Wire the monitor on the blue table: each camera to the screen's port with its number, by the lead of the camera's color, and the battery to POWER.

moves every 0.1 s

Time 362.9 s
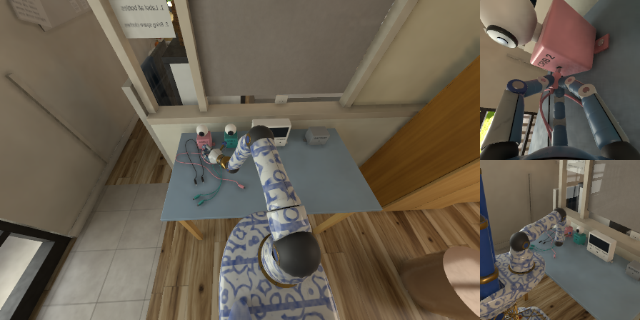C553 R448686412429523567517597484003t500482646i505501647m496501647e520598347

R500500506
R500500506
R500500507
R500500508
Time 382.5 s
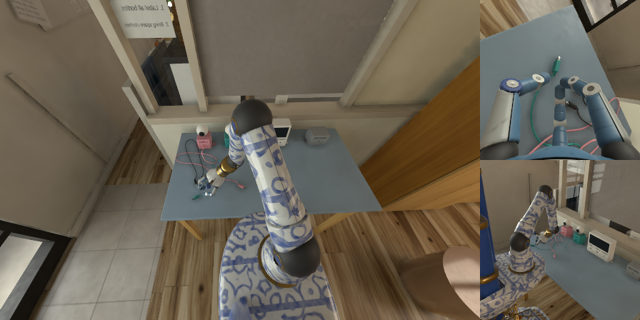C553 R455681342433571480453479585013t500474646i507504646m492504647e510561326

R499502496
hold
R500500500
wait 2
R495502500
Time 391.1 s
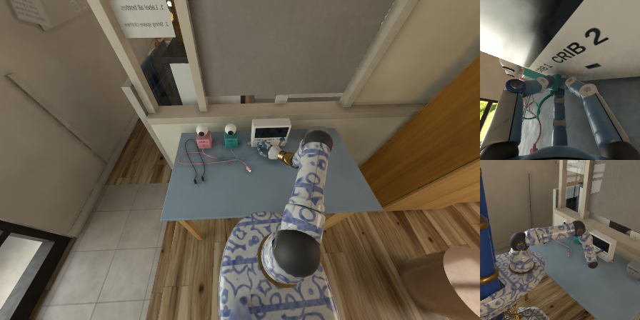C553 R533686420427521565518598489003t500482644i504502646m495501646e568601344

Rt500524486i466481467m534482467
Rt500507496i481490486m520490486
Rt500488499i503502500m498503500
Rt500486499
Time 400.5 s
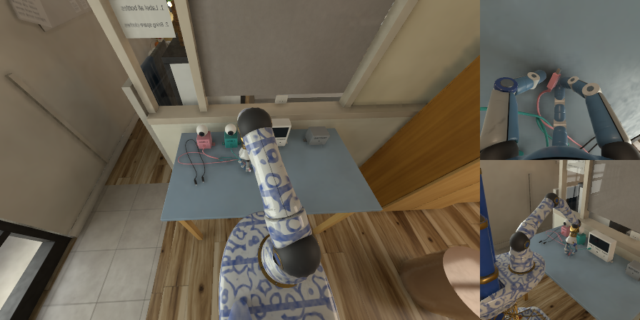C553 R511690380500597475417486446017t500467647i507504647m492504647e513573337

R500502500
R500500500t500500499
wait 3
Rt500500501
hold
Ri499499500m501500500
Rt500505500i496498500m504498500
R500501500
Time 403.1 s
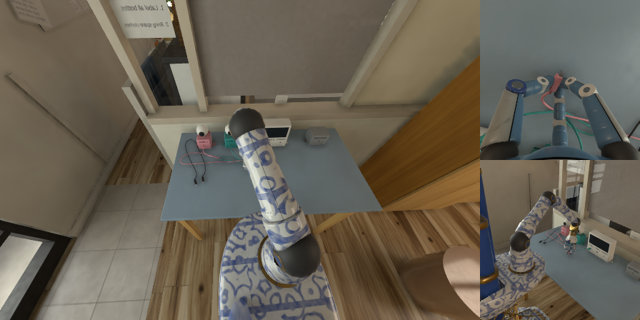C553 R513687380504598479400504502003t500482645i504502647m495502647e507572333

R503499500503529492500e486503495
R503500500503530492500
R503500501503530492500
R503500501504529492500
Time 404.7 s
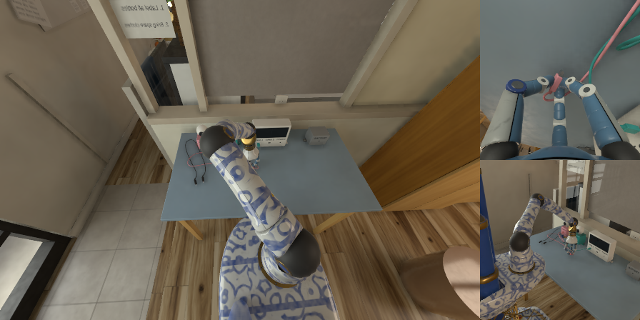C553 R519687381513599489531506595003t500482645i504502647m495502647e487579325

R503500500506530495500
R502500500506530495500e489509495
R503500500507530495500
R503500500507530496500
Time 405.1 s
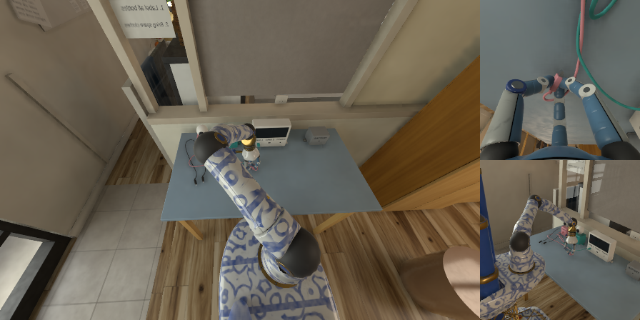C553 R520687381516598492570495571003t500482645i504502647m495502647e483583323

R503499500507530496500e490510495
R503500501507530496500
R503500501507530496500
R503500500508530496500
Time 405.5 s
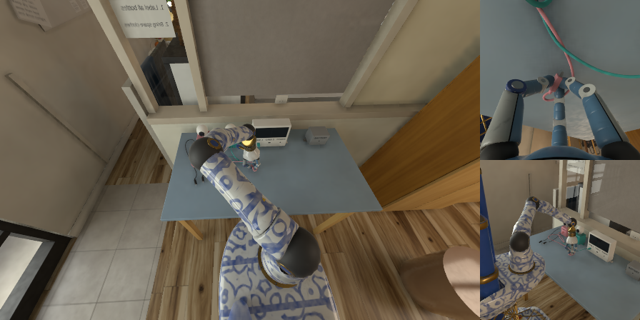C553 R521687381518598494594485532003t500482645i504502647m495502647e479586321

R503499500508529497500
R503499500508529497500e491510495
R503500501508529497500
R503500500508530497500
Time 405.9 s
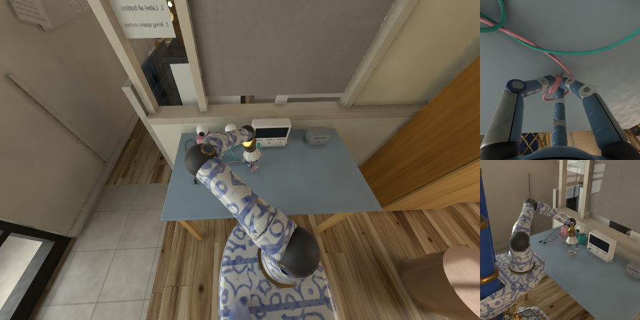C553 R523687382520598498597479486003t500482645i504502647m495502647e476590319

R504500500508530498500
R504500500509529498500e493511496
R503500501506520498500
R501500500503508499500
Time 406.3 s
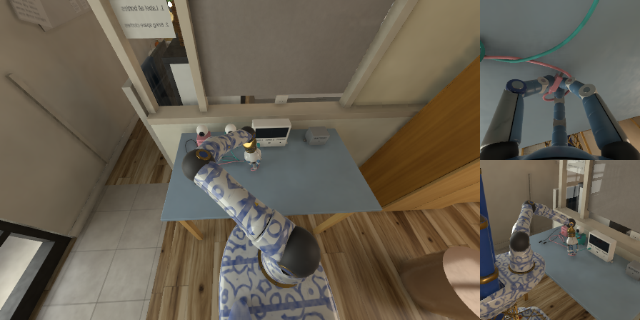C553 R524687382522597500585480452003t500482645i504502647m495502647e473594317

R500500500t500521488i468483471m532483471
R500500500500500500500t500517491i473485478m527486478
R500500500
hold
hold
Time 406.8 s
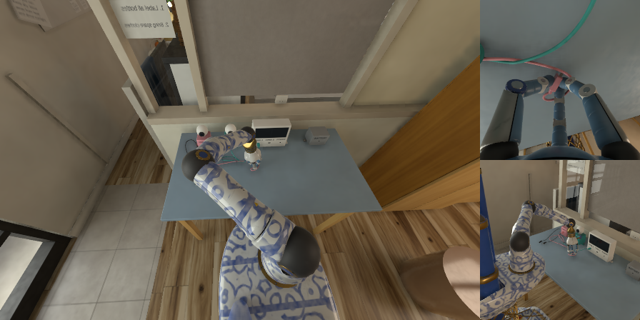C553 R524688382522597500585480451003t500482645i505502647m495502647e473595317

R502500500504512499500
R503502501507524499500
R503503500508527499500t500519490i471484475m529485476
R503504500507522499500t500521488i469483471m531483472
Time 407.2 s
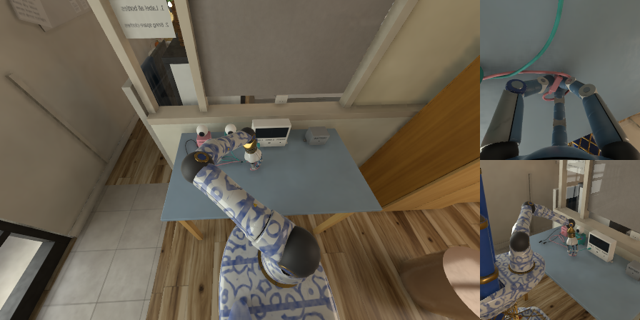C553 R525688382524597501568484428003t500482645i505502647m495502647e472597316

R502506500504513499500t500524486i466481467m534482468e497511499
R501507500t500525485i465481465m535481466
R500504500t500520489i470484473m530484474
R500501500t500517491i473485477m527486478
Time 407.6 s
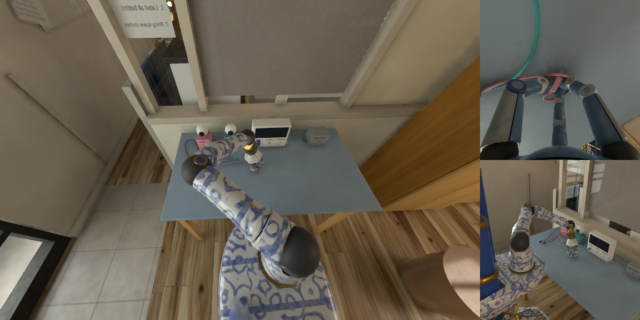C553 R525690382525597502559486420003t500482645i505502647m495502647e471600316

hold
hold
hold
R500497500499495501500
R500494500498489502500
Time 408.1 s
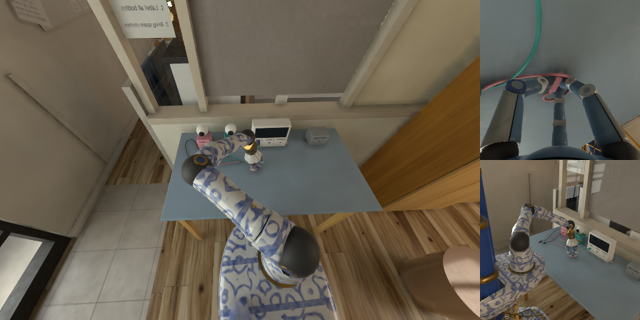C553 R525690382524597502562486422003t500482645i505502647m495502647e471599316

R501492499497481503500
R502492499495474504500t500519490i471485475m529485476
R502493499495471505500t500521488i469483471m531483472e509481504
R502493499496471505500t500524486i466482467m534482468
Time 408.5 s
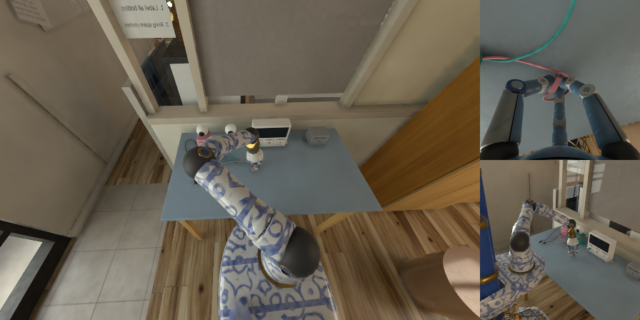C553 R526687382517598504586487450003t500482645i505502647m495502647e474591318

R502494499496471504500t500525485i465481465m535481466
R502494499497471504500
R502494499498471504500e512483504
R503495498498471504500
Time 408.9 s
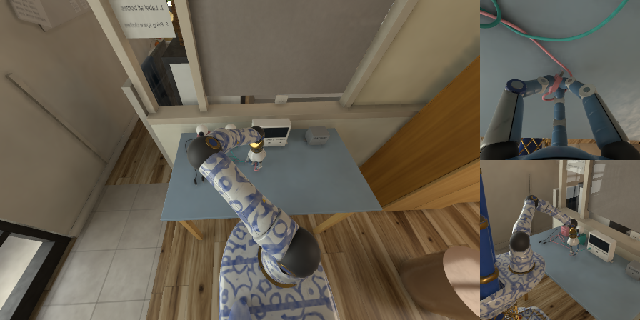C553 R526684382509599506599491492003t500482645i504502647m495502647e480583320

R503496498498471504500
R504496498499471504500
R504496498500470504500e515484505
R504496498501471503500
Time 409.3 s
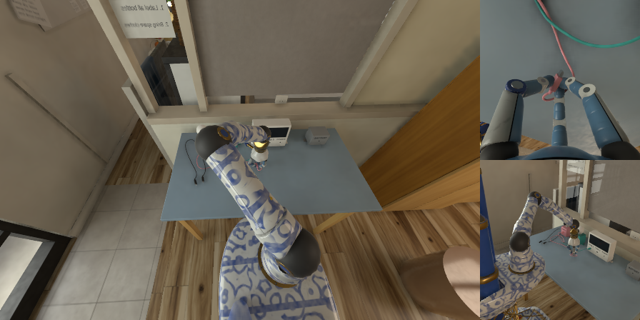C553 R527683381501600507593496536003t500482645i504502647m495502647e486576322

R504497498501471503500
R505497497501470503500
R505498497502470503500e518488505
R505499497503470503500e518490505
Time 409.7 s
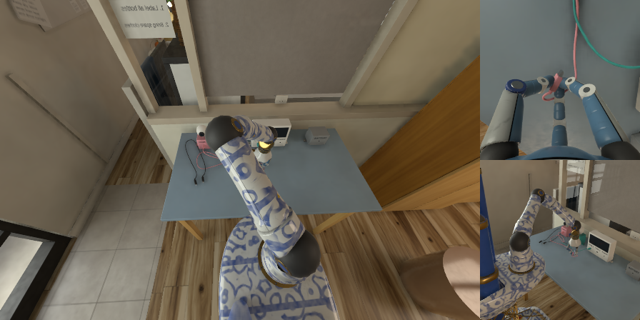C553 R529682380494599509569498573003t500482645i504502647m495502647e494570324

R505501497504470503500e519490506
R506502497504471503500e519492506
R505503497504471503500e520493507
R505504497505471503500e519495507
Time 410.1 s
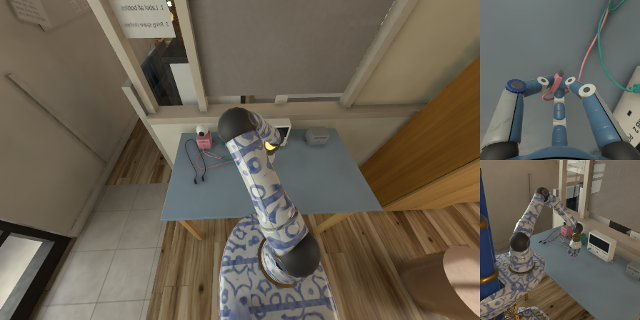C553 R531683379485598510531495595003t500482645i504502647m495502647e502566327

R505506498506471502500
R505508497506473502500
R504512497504483502500
R503515498502493501500
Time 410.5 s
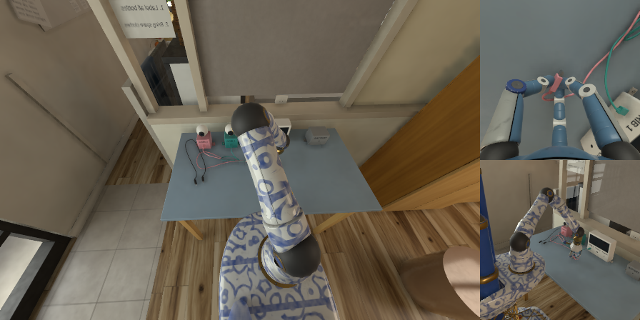C553 R533686378478597512495487599003t500482645i504502647m495502647e509565330

R501513499t500522487i467482469m533482469
R500508500t500517492i473485478m527486478
R500504500
hold
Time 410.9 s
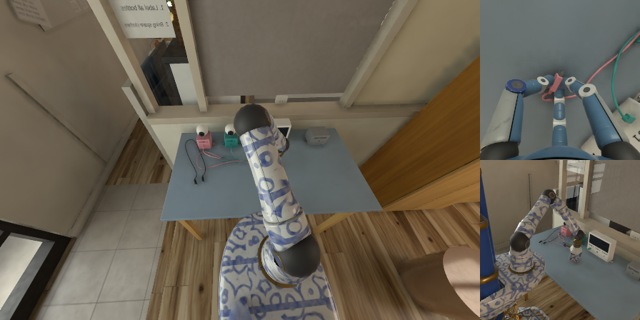C553 R533690378478597512493487599003t500482645i505502647m495502647e511568332

hold
hold
R500500500
R500501500
hold
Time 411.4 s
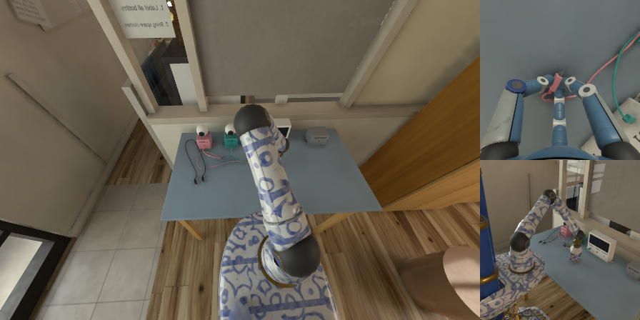C553 R533691378478597512494487599003t500481645i505502647m495502647e511568332

hold
hold
Rt500497500i502502500m498502500
Rt500495500
Rt500494500
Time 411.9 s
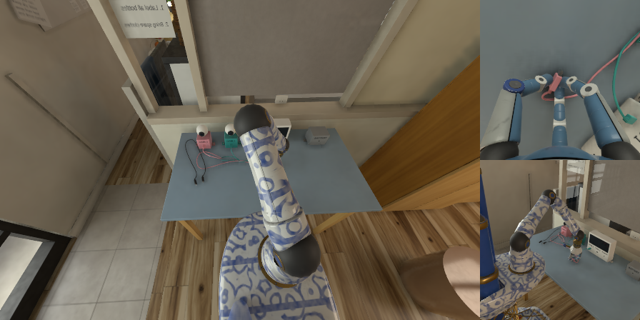C553 R533691378478597512494487599009t500478645i507503647m493503647e511568332

Rt500496499
Rt500501500i500501499
Rt500502501
hold
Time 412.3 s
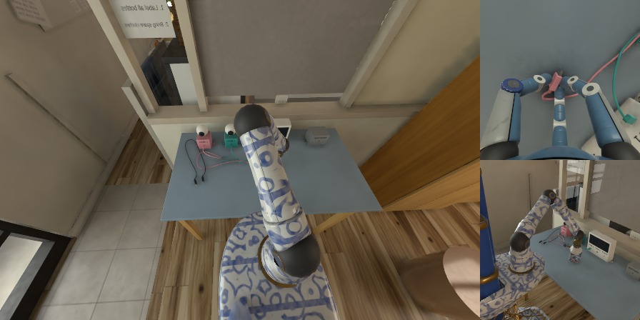C553 R533691378478597512494487599010t500477646i507504647m492503647e511568333

hold
Rt500500501
Rt500501501
hold
R500501500t500502501
Rt500502500
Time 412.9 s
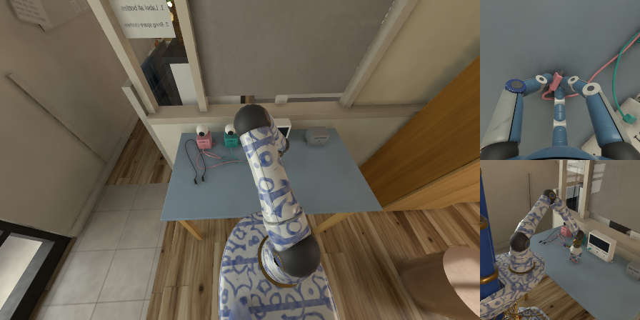C553 R533691378478597512494487599009t500479647i507504647m492504647e511568333

R501501500501501504500t500501499
R502501501502502509500t500500499m501500499
R503501500503502514500t500498498m502500499e526503511
R504501500504502517500t500497499
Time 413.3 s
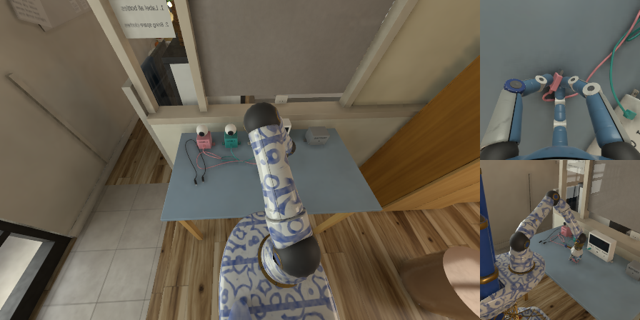C553 R534691378464592515498483599010t500479645i508504647m493504647e517569335

R505501500504503520500t500496499m501500499
R505501500503503520500t500497501m501500500
R504502500503502518500t500498502m500499500
R503503500503502516500t500501503m500500501
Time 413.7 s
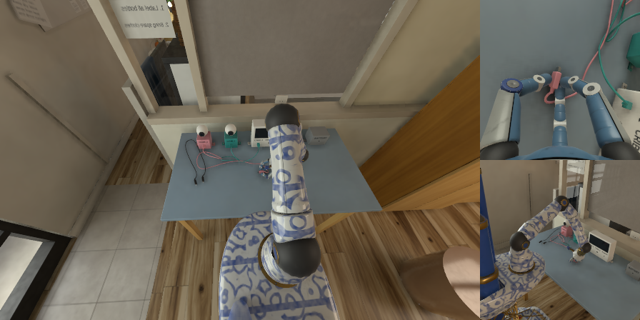C553 R535691378441578521507480598011t500477645i508504647m493504647e532573341

R502503500502502512500t500502504m500499500
R501503501501501508500t500503504m501500500
R500503501501500504500t500502502
Rt500499501i499499500m501500499
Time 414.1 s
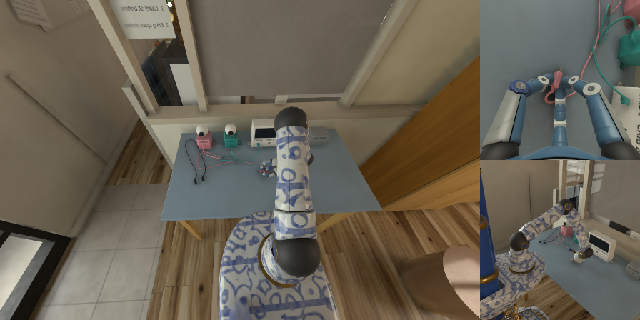C553 R535691378434572522510480597009t500481648i508505647m493505647e540577343

Rt500496498i498498500m501499498
Rt500493496i497497499m501498497
Rt500505497i495497497m505497497
R501501500t500518495i484491489m516491491
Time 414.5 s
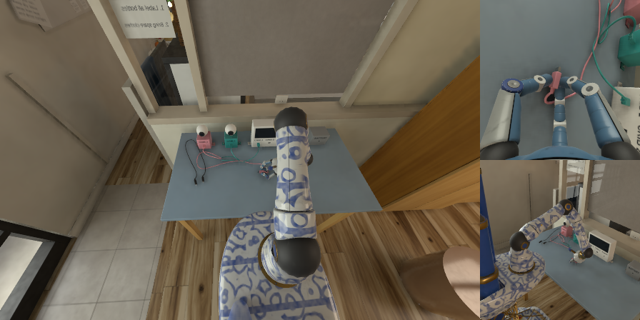C553 R535691378434572522510480597007t500479645i507503647m494504645e540577343

R502500499500500500500t500527489i474486478m526485480
R501500499t500531483i467482468m532481470
hold
Rt500524486i473484476m526484477
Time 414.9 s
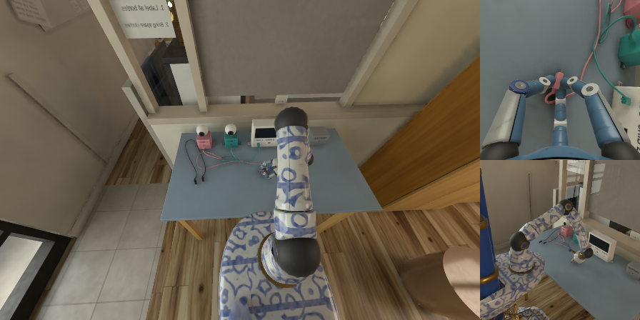C553 R536691378434572522511480597003t500484646i506504646m496504645e540577343

Rt500521489i476486481m522486482
R500496500
R500491500i476486480e495494497
R501478502498503501500e494486493
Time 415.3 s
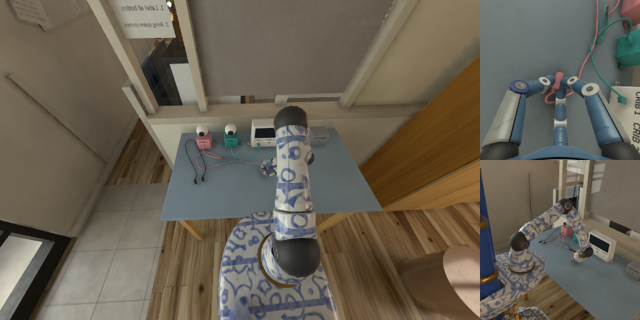C553 R536688378434572522511480597003t500484646i506504646m496504645e539576342

R503468505496507503500
R506471509493514507500
R509480513489520511500
R511489515487522513500t500524486i473484476m525484477
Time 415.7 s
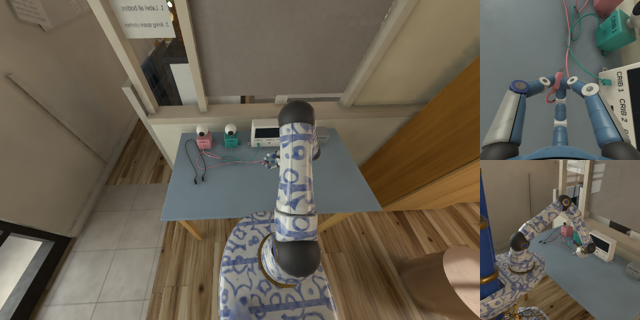C553 R539677382432567529535496593003t500484646i506504646m496504645e541569338

R511494515487523513500t500527484i470483473m528482474
R511498514487523514500t500529482i468481469m530481470
R510500514487521515500e513512505
R509502513487521516500e513513505
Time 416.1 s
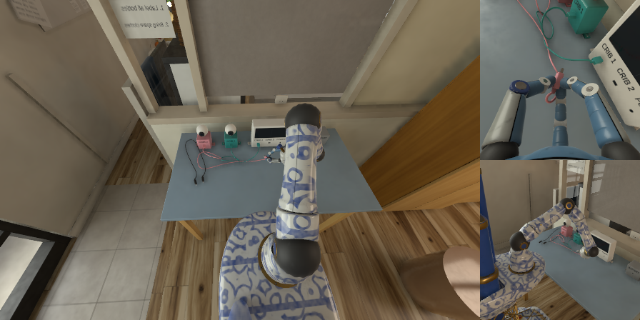C553 R543676389429559539561524575003t500484646i506503646m496504645e546572340

R509502513487521517500e515512504
R509502512487520518500e516512504
R509501513487518518500
R509503513486518519500
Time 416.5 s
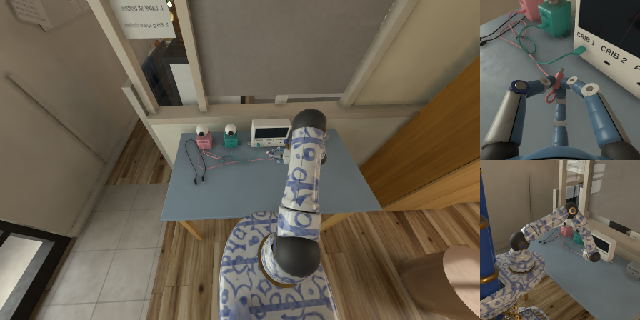C553 R547677395427548548568556547003t500484646i506503646m496504645e553578341

R508503513486517519500
R507504514486516520500
R506506514486516521500
R506507515486515521500
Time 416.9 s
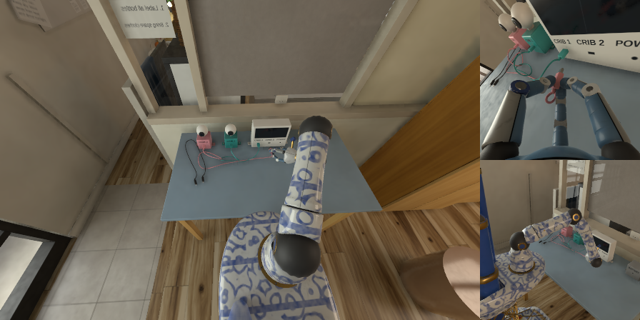C553 R550679402426537556554582516003t500484646i506503646m496504645e560585342

R505509515486514522500
R504511516486513522500e513525503
R503513517486512522500e510526503
R501514517489509518500
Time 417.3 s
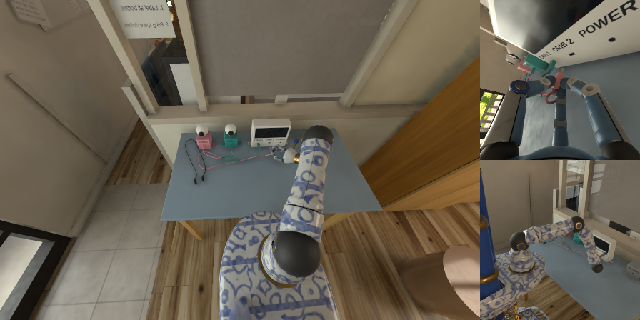C553 R551683409426526563525596490003t500484646i506503646m496504645e566595344

R500514516492506513500
R499511511496504507500
R499506505
R500502502t500526484i470483472m528482474
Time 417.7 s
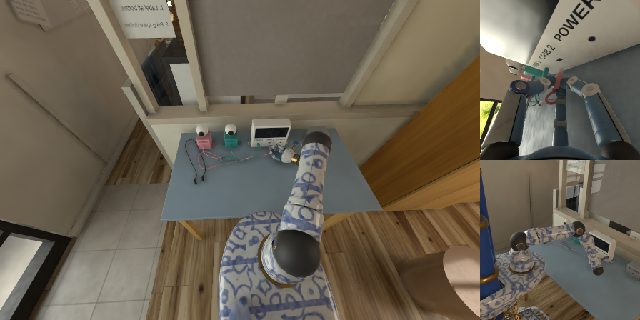C553 R551687413427522565516597484003t500484646i506503646m496504645e568602344

Rt500521489i476486481m522485482
hold
Ri476486480
hold
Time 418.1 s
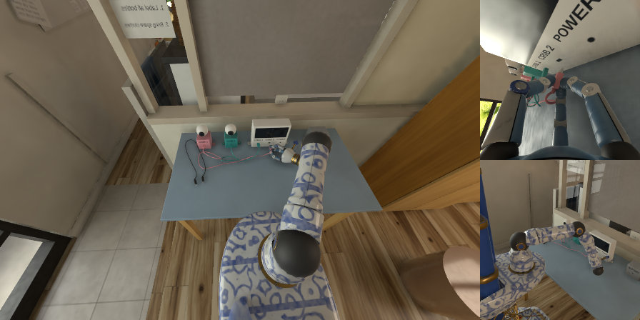C553 R551687413427523565516597484003t500484646i506503646m496504645e568602344

hold
R499499501500500501500
R498498502501499503500
R497498503501499505500
R497498504501499505500
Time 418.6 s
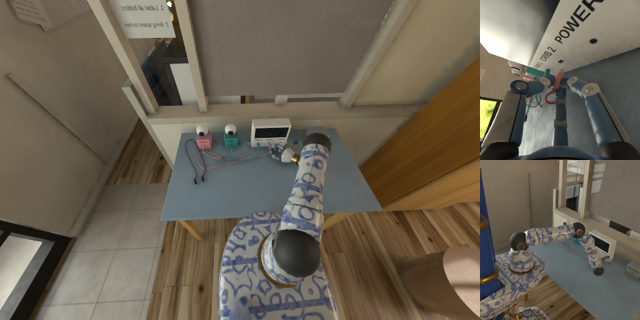C553 R550686414426519564512598485003t500484646i506503646m496504645e569604344

R498498505501499505500
R499498505501499504500
R500499504
R500500504
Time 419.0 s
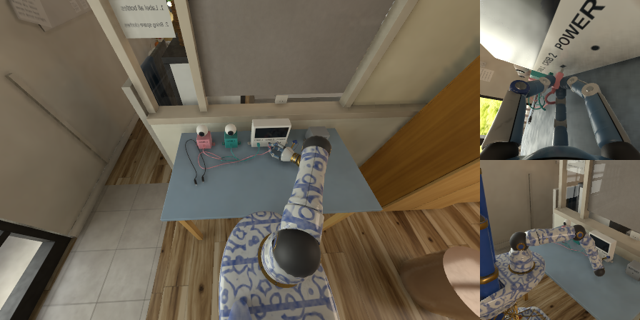C553 R550685416424514563507599486003t500484646i506503646m496504645e570607344

R500500505
R499500505
R499500505
R499500507t500524486i473484477m525484478
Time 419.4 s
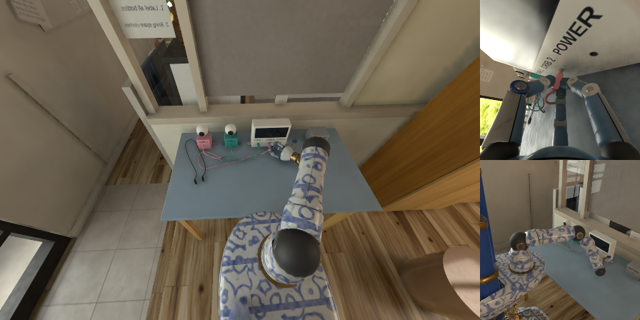C553 R550686418424514563507599486003t500484646i506503646m496504645e570608344

R499500508t500527484i471483473m528482474
R499500509t500529481i468481469m531481470
R499500511t500529482
R499500512t500528482i469481470
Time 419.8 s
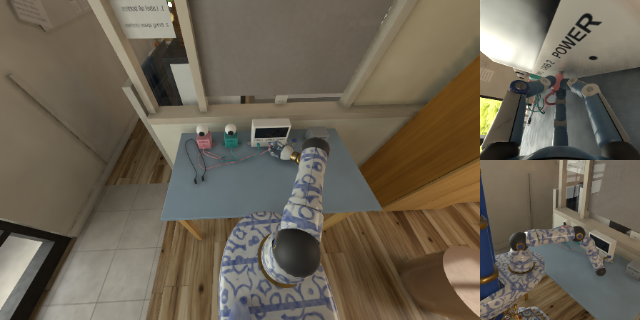C553 R550685420424514563507599486003t500485646i505504645m495504645e570609345

hold
R499499505
R498500503
R498500501t500527483
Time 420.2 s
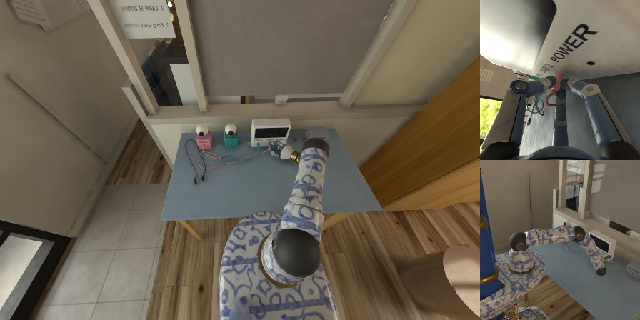C553 R550686420424514563507599486003t500485645i505504646m496505645e570610344

R499500500
R499500499
hold
Rt500523487i473483476m526483477
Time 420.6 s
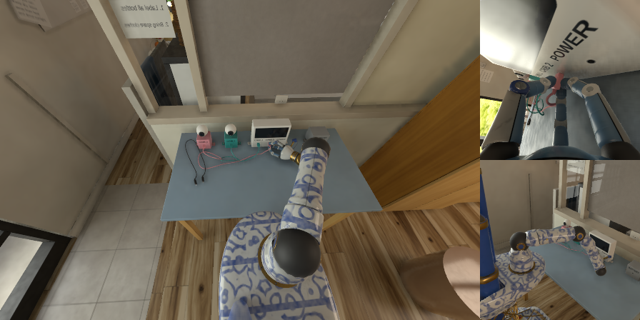C553 R550686420424514563507599486003t500485645i506504646m496505645e570609344

Ri473484477m525483478
Rt500525485i471482473m528481474
Rt500495498i501500500m497499501
Rt500489498
Rt500491496
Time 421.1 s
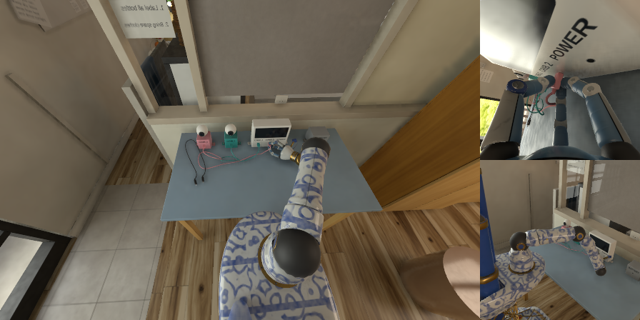C553 R550686419424514563507599486008t500481644i507505647m494505646e570609344

Rt500488498
Rt500496502i499498500
Rt500500503m499496500
Rt500504503i498496500m498495501
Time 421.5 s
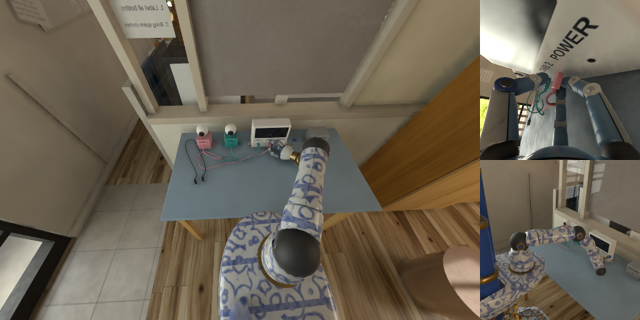C553 R550686419424514563507599486015t500472645i508505647m493505647e570609344

Ri497495498m498494500
Ri496494498m499494500
Ri497495497m500494499
hold
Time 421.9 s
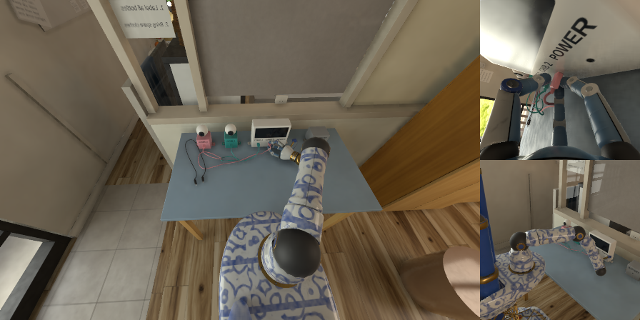C553 R550686419424515563507599486011t500475646i507503647m492503647e570609344

R499498500
hold
R501498499
R504499498
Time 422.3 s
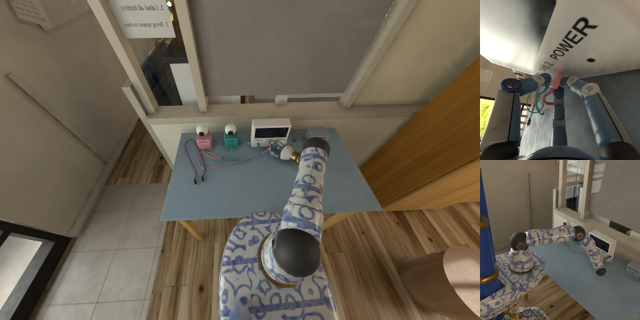C553 R550686419424515563507599486011t500475646i507503647m492502647e570609344

R510497495
R521491489e507495497
R524482486496500498500
R518473485488500493500i502503501m503503498
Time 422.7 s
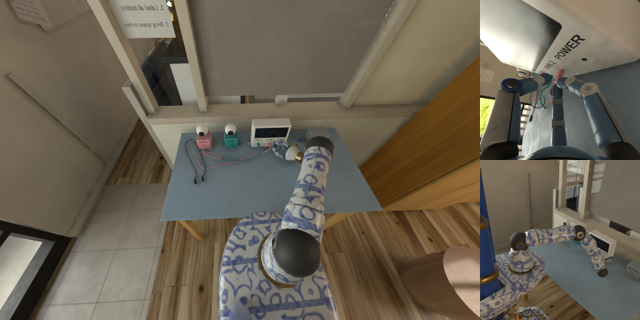C553 R557682416424517563508598484010t500475646i505500645m491499647e572605343

R510470484480500489500t500499500m503505499
R505477486479501489500t500499501
Ri500502501m501501500
R500498498t500499501
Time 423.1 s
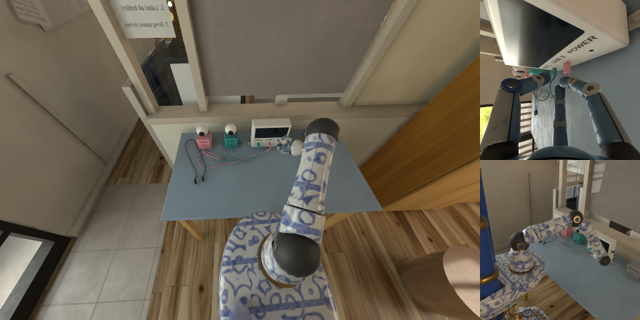C553 R560673410429541557520590461012t500474646i508503646m493504647e565585341

hold
R500500500500500500500
R500500500t500496501i504503501m496502501
Rt500482504i519511506m481511506
